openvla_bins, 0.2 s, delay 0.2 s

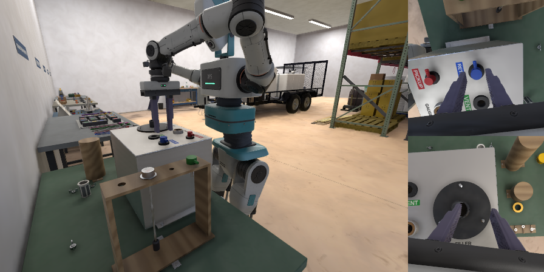R -268 -145 971, -27 96 4, -43 -16 89, 62. L -148 -29 694, 1 96 28, -81 17 -56, 40. Base. Camera 522, -2 -96 -28

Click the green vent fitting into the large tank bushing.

128 128 128 128 128 128 123 149 139 103 128 128 128 98 128 128 128
